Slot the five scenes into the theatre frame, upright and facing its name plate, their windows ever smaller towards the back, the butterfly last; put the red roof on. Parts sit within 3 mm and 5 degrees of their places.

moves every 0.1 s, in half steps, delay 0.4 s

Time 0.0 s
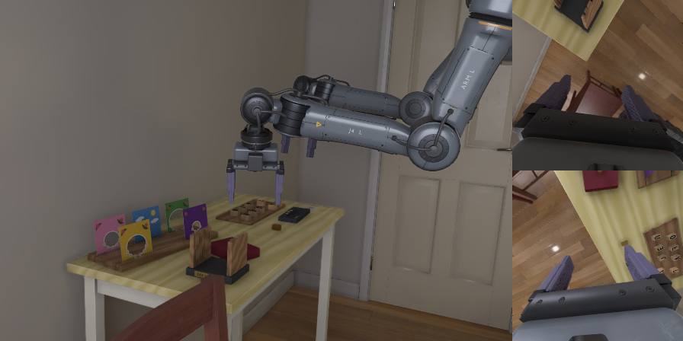C511 R535562646490599489426500568094e617519605 L502570520501598518600499497094e588529493

hold
L498500498
L487496495500496504500
L472492487501490508500
L453486477503484512500
L434480467504478516500
L419472454504472522500
L405464442505464526500
L394454427507458529500
L384442410508454535500e462484502
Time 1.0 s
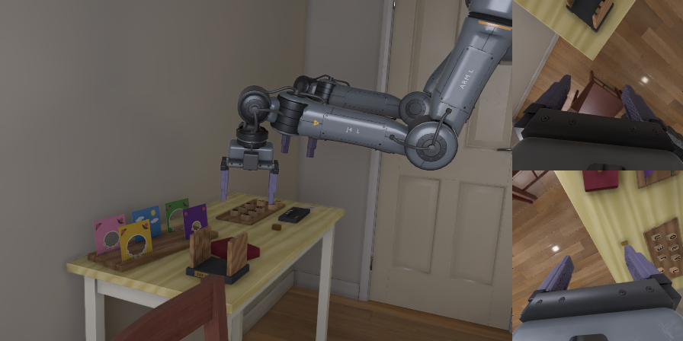C511 R535562646490599489426500568094e617519605 L496568517495598519600505504094e586529493

L382432390510448539500e460482498
L384422371512442541500
L390412351513436545500
L402406331515430547500e448472499
L420406315517426546500e447468496
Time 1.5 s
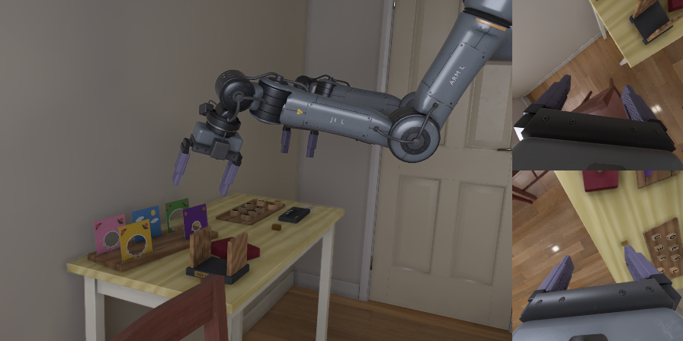C511 R535561646490599489426500568094e617519605 L465555497460590516585530544094e574524494

L443406299519424548500
L470412290519420550500
L501424285521416550500e448456499
L532440285523414548500e446450500
L559462297523414546500e448446499
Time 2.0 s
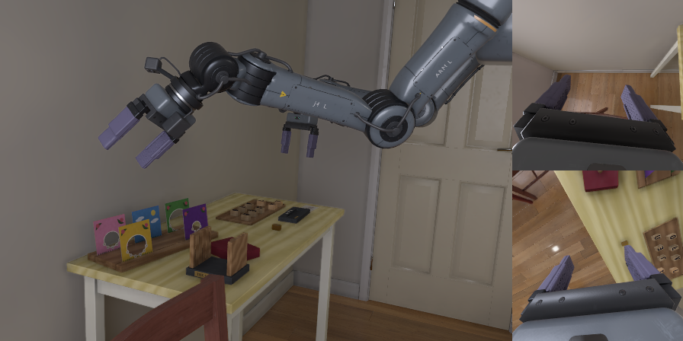C511 R535562646490599489426500568094e617519605 L439531452424564489525544587094e559515493

L585486316523412544500e452444499
L608510342524412540500e454442499
L616530375524414536500e454438499
L607536410519420530500e453428497
L579526451516432522500e453416495
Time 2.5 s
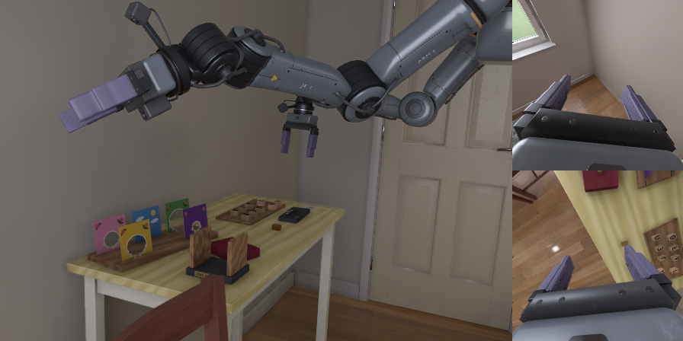C511 R535562646490599489426500568094e617519605 L443515400427539444447520583094e547504493

L541508486516448514500e455408491
L513492507513460507500e459404488
L498484520515466505500e464404486
L489480529517470504500e474406485
L486478538518474502500e480410482
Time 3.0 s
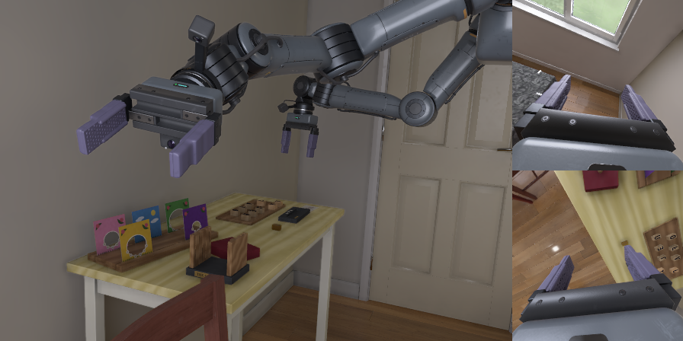C511 R535561646490599489426500568094e617519605 L470521370472538412404484524094e535486492

L485476544518476502500e484414480
L483472548520480502500e490418481
L481470552522482502500e496426480
L481468552520484502500e500432480
L481466552520486500500e502436480
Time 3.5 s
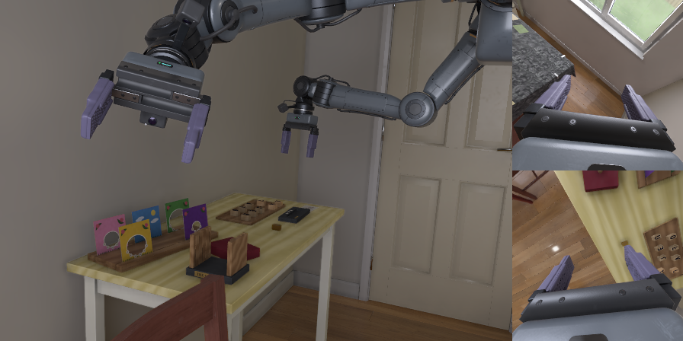C511 R535562646490599489426500568094e617519605 L469517376498550413403478490094e526460488

L483464550520488500500
L486464544518492500500
L486466542516494500500
L488468535514494501500
L491474529512496501500
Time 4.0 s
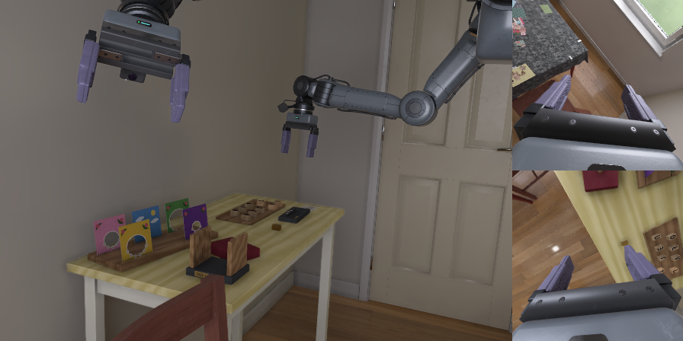C511 R535562646490599489426500568094e617518605 L464509390510566425406481470094e525440483

L494478523510496501500
L496484517508498499500
L497490508
hold
hold
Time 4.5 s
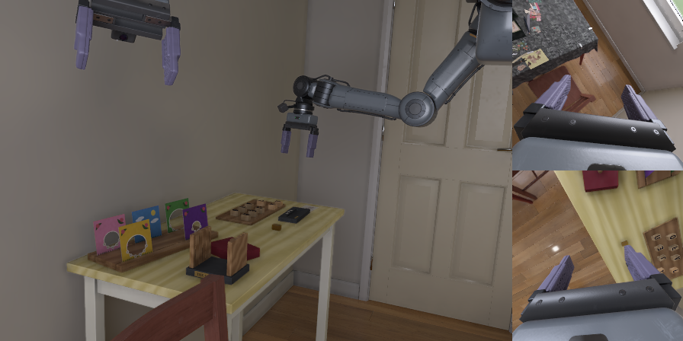C511 R535562646490599489426500568094e617519605 L461500401514576436409485462094e527430479

hold
B500499497
B501498485
B503495468
B504492452
B505490441
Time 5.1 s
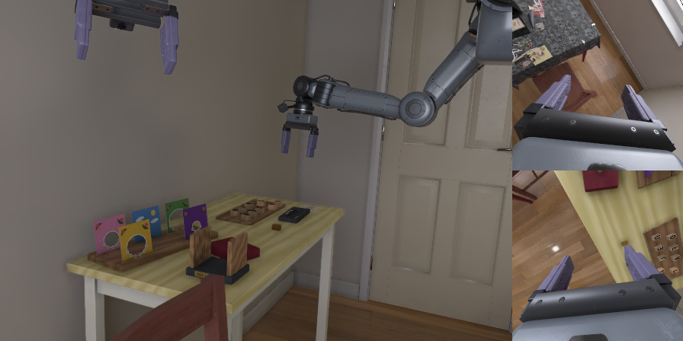C511 R535562646490599489426500568094e617519605 L460497403515578439409487461094e527428478

B505490436
B505490436
B504491441
B503492452
B502494466
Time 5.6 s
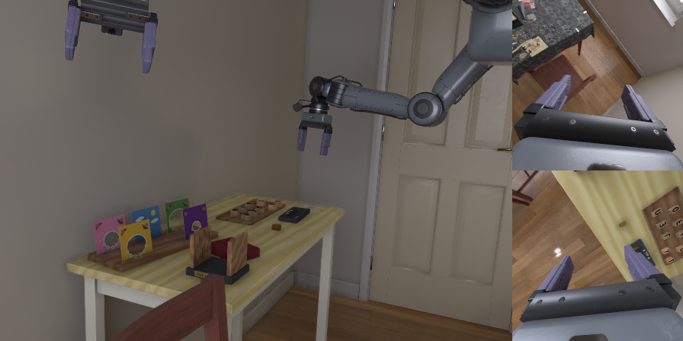C511 R552562664489599491436500577094e627519612 L445497433507578438404487474094e521428498

B502497483
B501499490
B502498482
B505496464
B507494448
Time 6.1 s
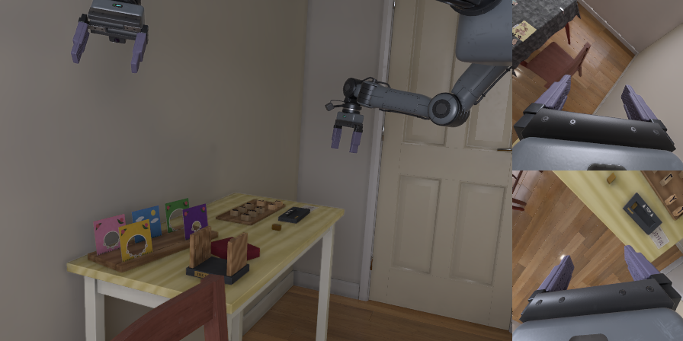C511 R581561685487599493453500588094e644519618 L430497480494578437401487493094e518428529

B508492439
B508492435
B508492437
B507493443
B506494455
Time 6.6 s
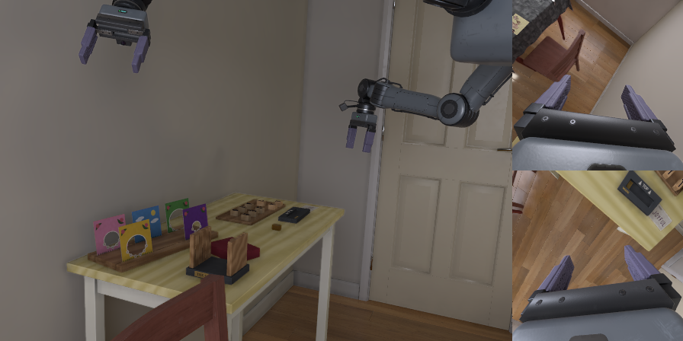C511 R597561693486599495463500593094e653519621 L425497506487578439401487504094e518428545

B504496471
B502499487
B501500489
B503499477
L502502504502500500500 B507497459
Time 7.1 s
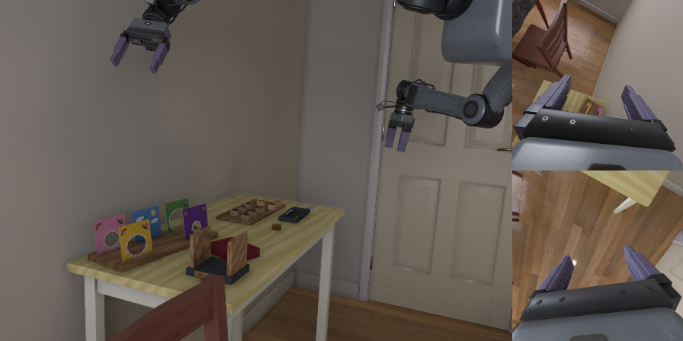C511 R633561706485599498484500599094e672519623 L424497562474578443404487526094e523428579

B509495445
B510495438
B511495435
B510495438
B509496447
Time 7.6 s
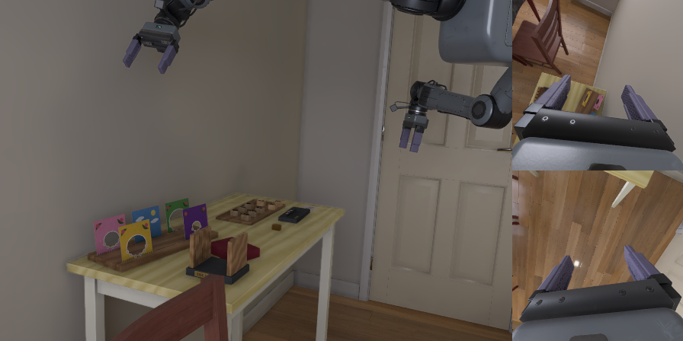C511 R648562708485599499493500600094e678519622 L426497583469578446407487534094e526428592

B506497460
L498498498 B504498476
hold
hold
hold
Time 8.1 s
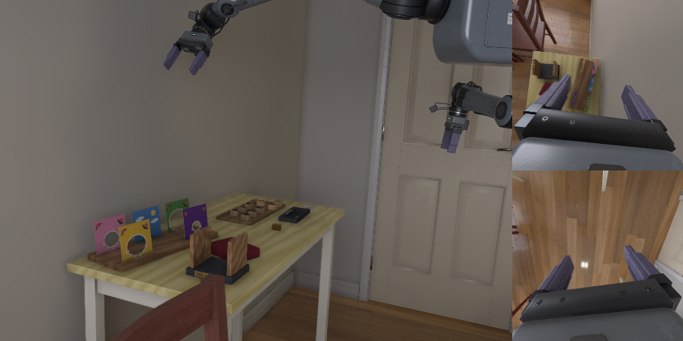C511 R686561710486599503516500599094e695519619 L442497639458578454417487554094e540428624

hold
hold
hold
hold
R500504500 L500504500
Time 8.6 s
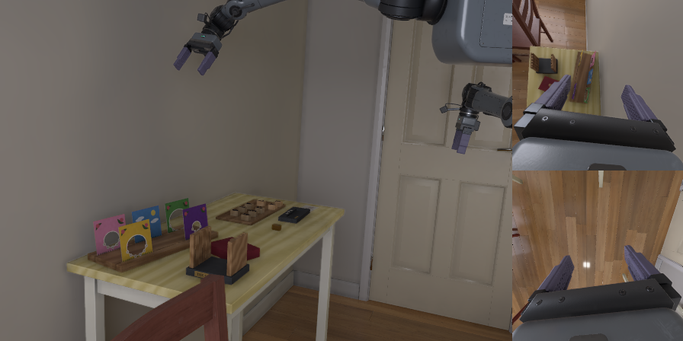C511 R692562709486599503520500598094e698519618 L445497648456578456419487558094e544427630

R500512500e500512500 L500512500e500512500
R500520500e500522500 L500520500e500520500
R500524498e500528500 L500524498e500526500
R500528500e500530500 L500528500e500530500
R500536500e500536500 L500536500e500536500
R500542500e500540500 L500542500e500540500
R500546500e500542500 L500546500e500544500
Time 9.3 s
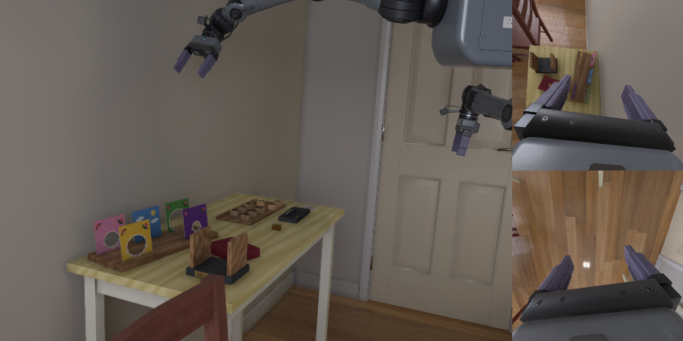C511 R692565709486599503520500598094e698523618 L446501649456578456419487558094e544431630

R500552500e500542500 L500552500e498548500
R500548500e500542498 L500550500e500546500
R500540500e500542500 L500542500e500540500
R500540500e500542500 L500540500e500540500
R500542500e500542500 L500540500e500542500
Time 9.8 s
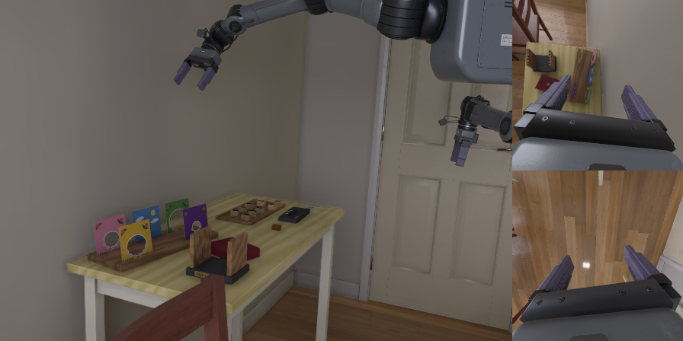C511 R692575709486599503520500598094e698531618 L445510649456578456420487558094e544440630

R500542500e500542500 L500540500e500542500
R500542500e500542500 L500542502e500542500
R500542500e500542500 L500542500e500542500
R500540500e500542500 L500540500e500540500
R500540500e500542500 L500542500e500542500
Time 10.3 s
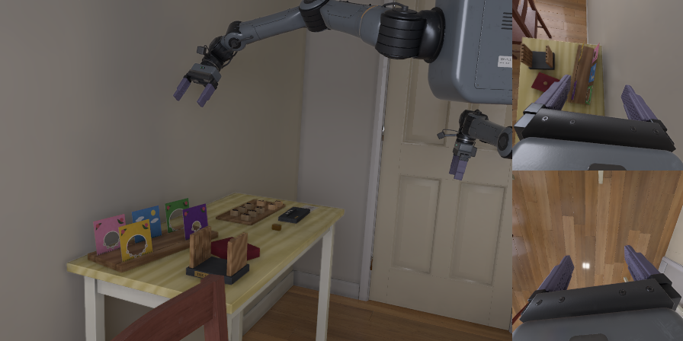C511 R692587709486599503520500598094e698543618 L445523648456578456419487558094e544452630

R500540500e500542500 L500540500e500542500
R500542500e500542500 L500542498e500542500
R500542500e500542500 L500540500e500540500
R500542500e500542500 L500544500e500542500
R500542500e500542500 L500542500e500542500
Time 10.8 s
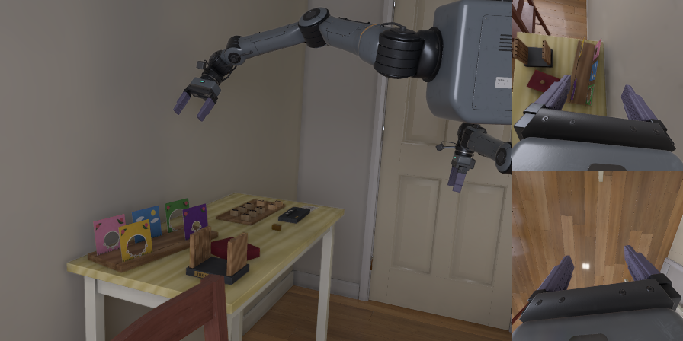C511 R692599709486599503520500598094e698555618 L445534649456578456420487558094e544464630

R500544500e500542500 L500544500e500544500
R500542500e500542500 L500542500e500542500
R500538500e500540500 L500540500e500540500
R500538500e500540500 L500538500e500538500
R500542500e500540500 L500540500e500542500
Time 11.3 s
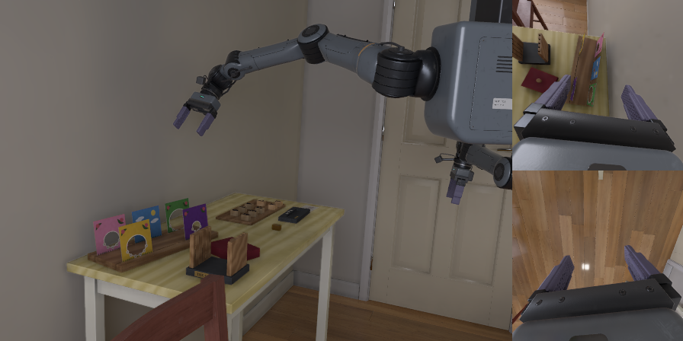C511 R692610709486599503520500598094e698566618 L445546648456578456420487558094e544475630

R500542500e500540500 L500540500e500542500
R500538500e500540500 L500538500e500538500
R500540500e500540500 L500540500e500538500
R500540500e500540500 L500540500e500540500
R500540500e500540500 L500540500e500542500
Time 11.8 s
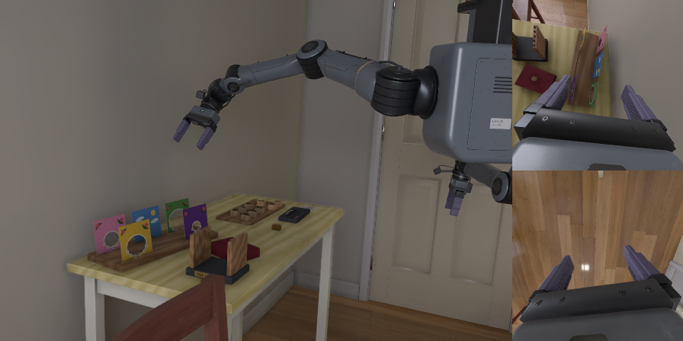C511 R692622709486599503520500598094e698577618 L445558648456578456419487558094e544487630

R500540500e500540500 L500542500e500540500
R500538500e500540500 L500538500e500538500
R500538500e500540500 L500536500e500538500
R500540500e500540500 L500540500e500540500
R500540500e500540500 L500540500e500540500
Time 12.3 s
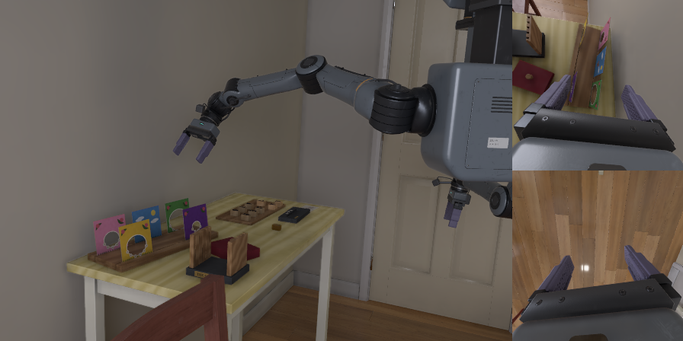C511 R692634709486599503520500598094e698591618 L445570648456578456420487558094e544500630

R500540500e500540500 L500540500e500540500
R500540500e500540500 L500540500e500540500
R500540500e500540500 L500542500e500540500
R500540500e500540500 L500542500e500540500
R500540500e500540500 L500538500e500540500
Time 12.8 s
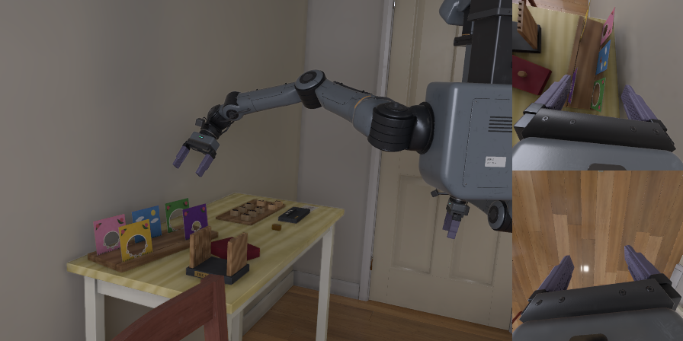C511 R692644709486599503520500598094e698600618 L445580648456578456420487558094e544509630

R500536500e500540500 L500536500e500538500
R500532500e500540500 L500532500e502536500
R500526500e500536502 L500526500e502532500
R500518500e500526502 L500518500e500522500
R500512502e500514500 L500512500e500514500
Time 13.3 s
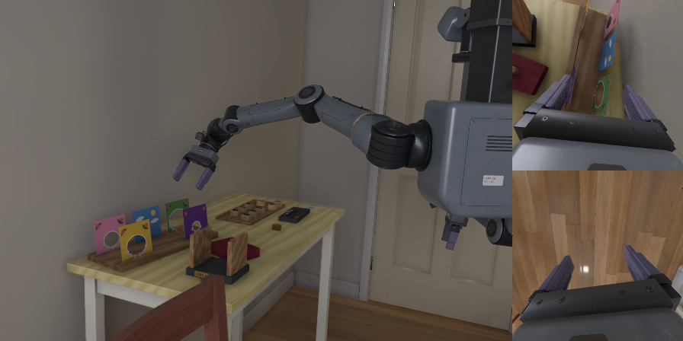C511 R692655709486599503520500598094e698611618 L445591648456578456420487558094e544520630

Re500504500 Le500506500
L500504502
hold
hold
R500502498 L492510503500500500484
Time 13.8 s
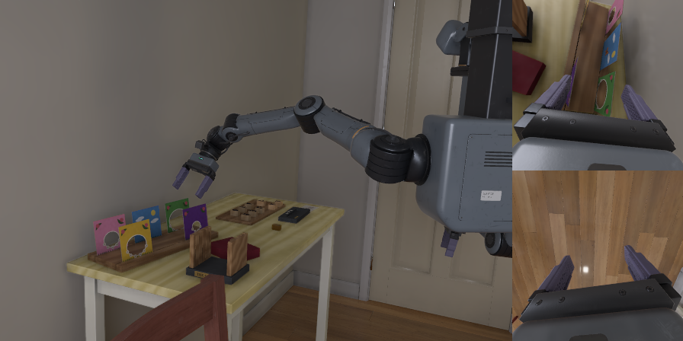C511 R692661709486599503520500598094e698619618 L445597648456578456420487558094e544527630

L483520506
L479536506
L481550508500500500500
L490548505500500500460
L498534502500500500460
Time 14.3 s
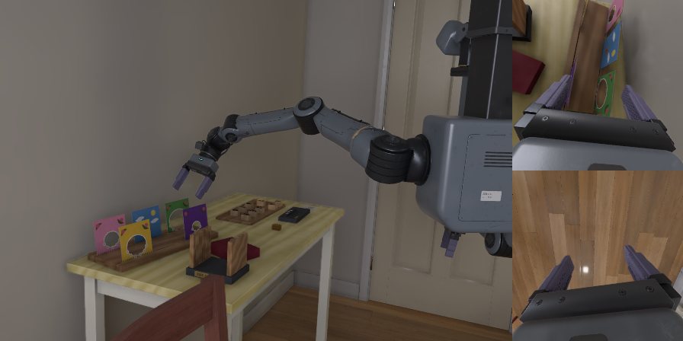C511 R692661709486599503520500598094e698619618 L445598649456578456420487558094e543528629

L500516502500500500460
L498504502500500500462
L500502500
L500502498500500500479
hold
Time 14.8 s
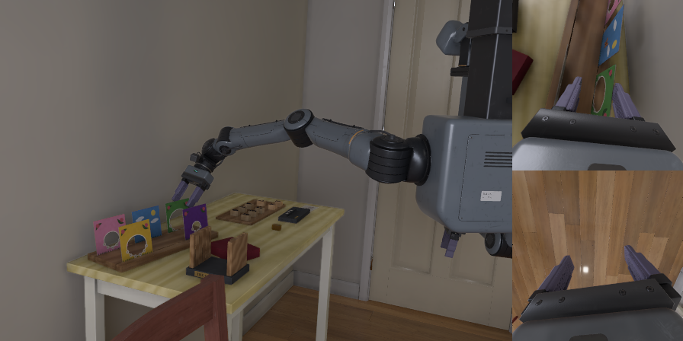C511 R692661709486599503520500598094e698619618 L441609650456578455419487558042e536538627

hold
L500500500
hold
hold
L502484500
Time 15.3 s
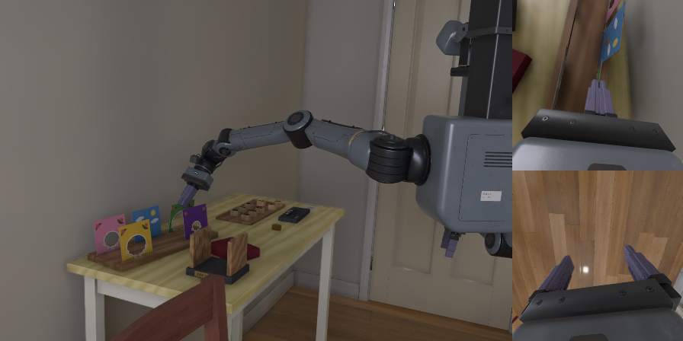C511 R692661709486599503520500598094e698619618 L441609650456578456419487558001e536538627

L504464498
L506438497500506500500
L508416495500512500500
L511404489500524498500
L514408476498534496500
L521426454496538496500
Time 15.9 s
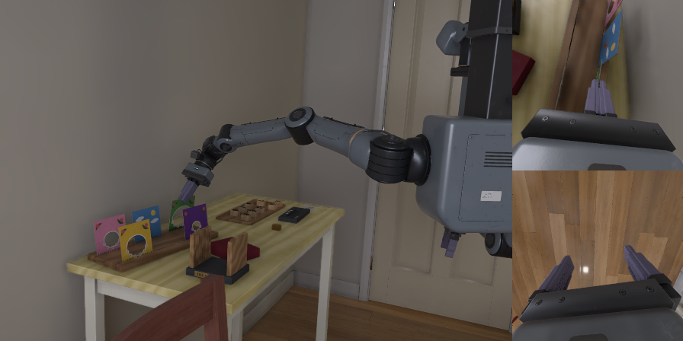C511 R692662709486599503520500598094e698619618 L442602650455578456420487559001e539533628

L527448431496538498500
L531468416496538498500
L533482408496540498500
L532492406496540498500
L532498406496538498500
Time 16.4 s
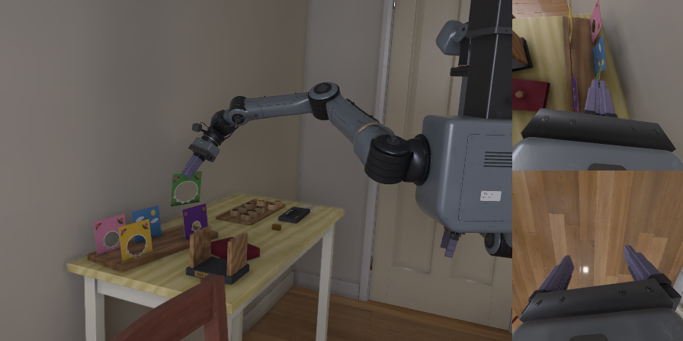C511 R692661709486599503520500598094e698619618 L446581642446578469439490579001e554516631

L530500406496538498500
L531500408496538498500
L531500408496538498500e490466477
L533502408496540498500e475458468
L533502408496540498500e460454460
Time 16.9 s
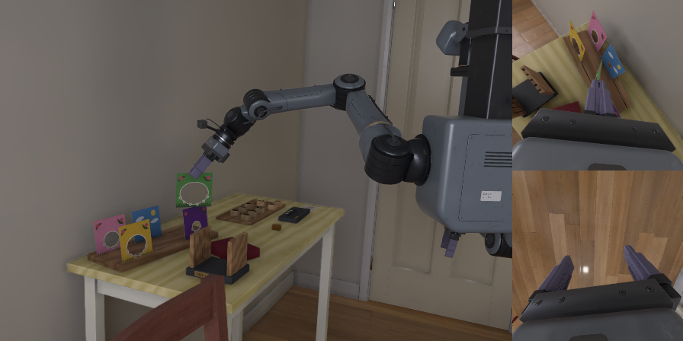C511 R692661709486599503520500598094e698619618 L455577615439578490476493597001e572508632

L533500408496540500500e448452449
L533500408496540500500e439448434
L535500408494540501500e433448421
L533502410496534500500e435452414
L529504416496528500500
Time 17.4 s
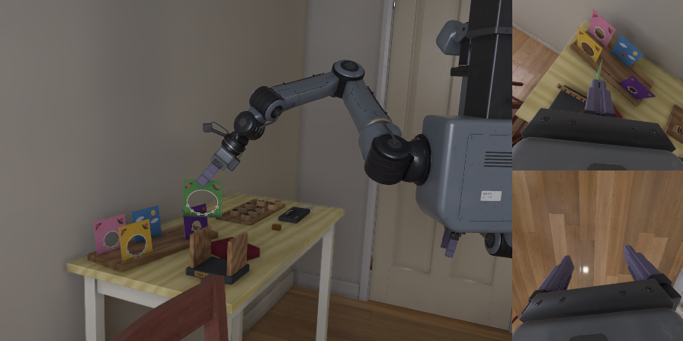C511 R692661709486599503520500598094e698619618 L463577592439579509509497600001e567499626

L522510439498518500500
L513516467
L505512487
L502504496
hold
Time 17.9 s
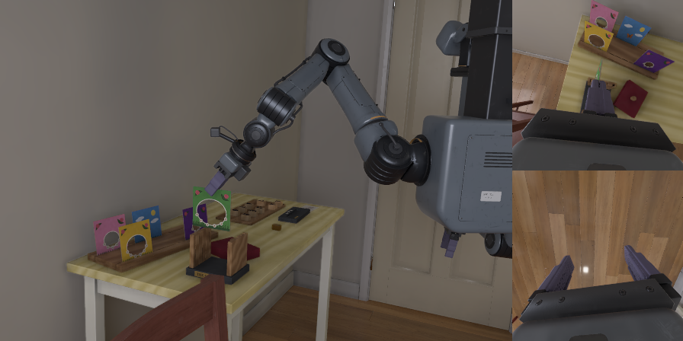C511 R692662709486599503520500598094e698619618 L472577568443579524539500592001e550487605

hold
hold
hold
hold
L498510502498500500500
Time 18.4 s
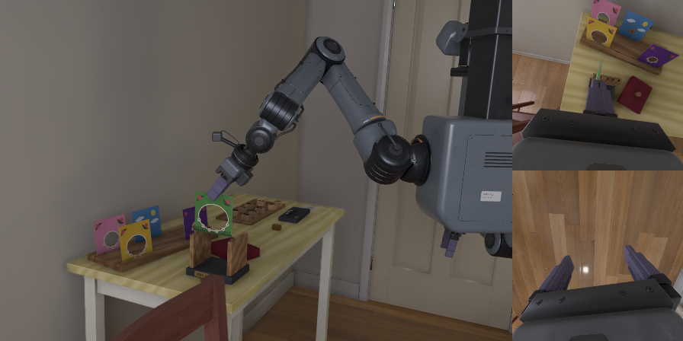C511 R692662709486599503520500598094e698619618 L473579565443579525540500591001e546486600

L498522502
L500528500
L500532500
L500552500
L500570500
L500578500
L500574500
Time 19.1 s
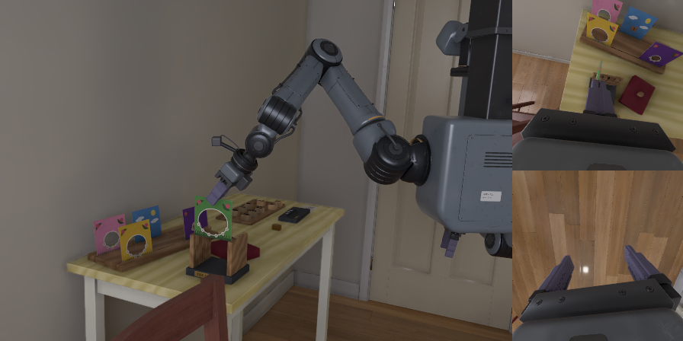C511 R692661709486599503520500598094e698619618 L473584566443579524540501591001e542488600

L500556500
L500532500
L500514500
hold
hold
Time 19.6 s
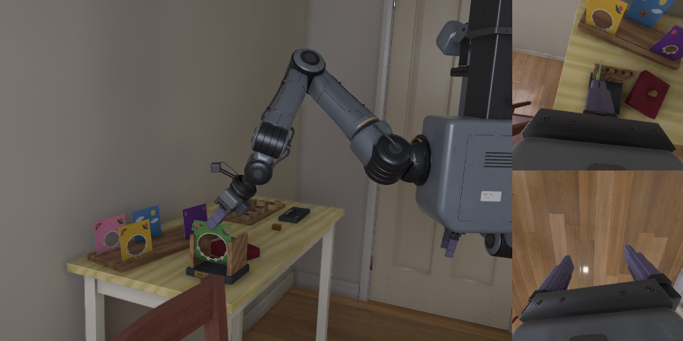C511 R692662709486599503520500598094e698619618 L473601566443579525540501591001e532495598

L500502500500500500510
L500502500500500500509
hold
hold
L500492502
L500474500e519482504
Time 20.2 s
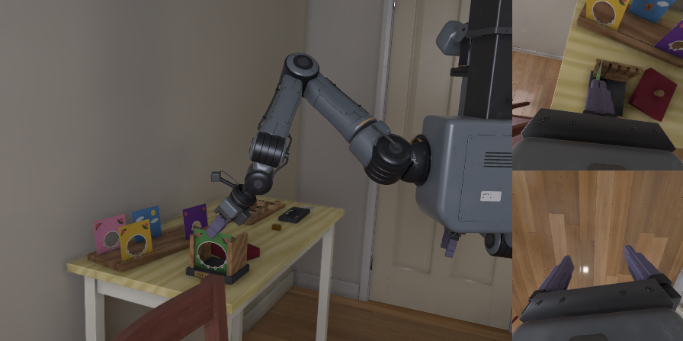C511 R692662709486599503520500598094e698619618 L473606566443578525540501591001e529498597

L488458503500492500500e536478520
L465446510500474500500e558484552
R500500502 L444456518502456500540
L428478526504446500540
L420494526504440502540
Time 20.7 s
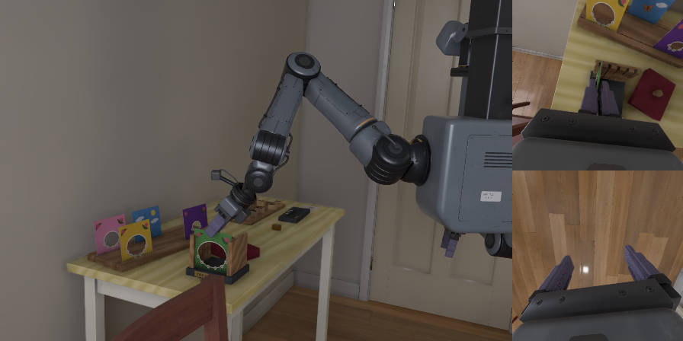C511 R692662709486599503520500598094e698619618 L473602565443579524539501592010e533495599

L418500525502438502540
L418504527502436502540
L420506526502436504535e495540525
L420508526502438504500
L422510524502438504500
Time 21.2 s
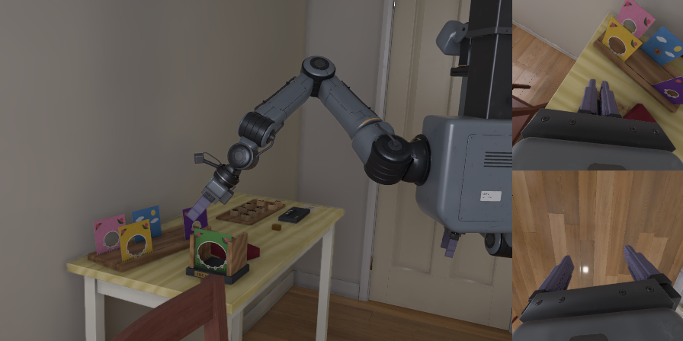C511 R692662709486599503520500598094e698619618 L457595571438578502501498600016e544500615

L424514524500438504500
L427516528500440504500
L436516525500452504500
L452510517500472502500
L471506511500488502500
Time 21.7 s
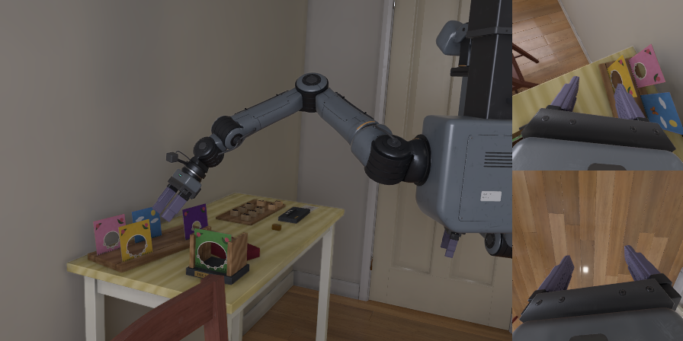C511 R692662709486599503520500598094e698619618 L435597578445577468445495583066e540511620

L488504505
hold
hold
hold
hold
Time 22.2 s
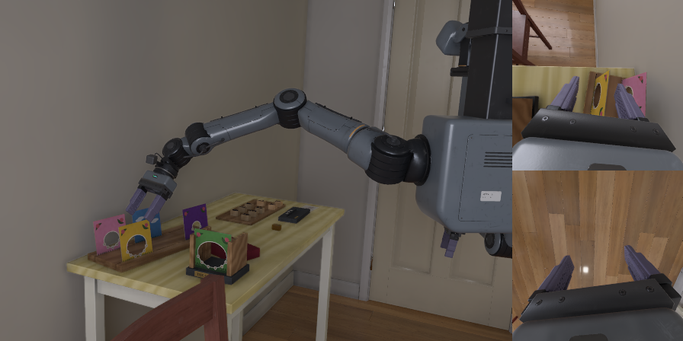C511 R692662709486599503520500598094e698619618 L420600584458576450419493558066e526522614

L500518502
L500536502502500500466
L500538500
L500528500500500500460
L500518500500500500460
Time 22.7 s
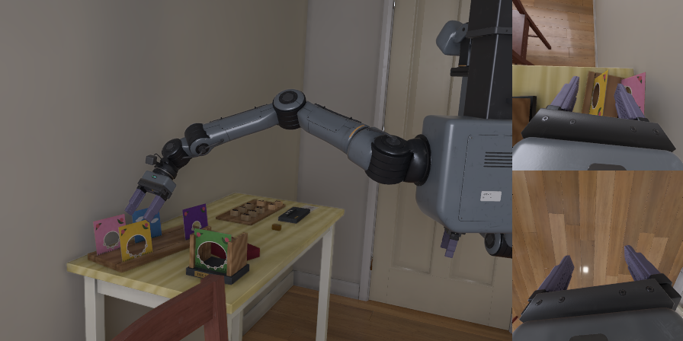C511 R692662709486599503520500598094e698619618 L420602584458576451419493558066e526524614

L500510500500500500460
L500504500500500500464
hold
L500500500500500500481
hold
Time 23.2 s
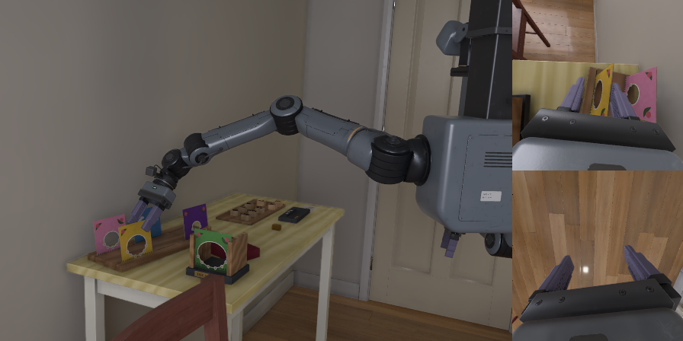C511 R692662709486599503520500598094e698619618 L420608584458577451419493558040e524527614

hold
hold
L500484500
L502464498500502500500
L502436498500512498500
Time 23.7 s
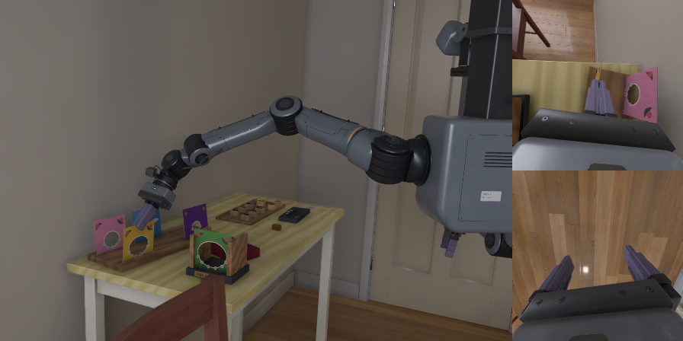C511 R692662709486599503520500598094e698619618 L420609584458577451419493558001e524527614

L502414500500524498500
L506404501498538498500
L514404499498550498500
L537418490498556498500
L563436483498556498500
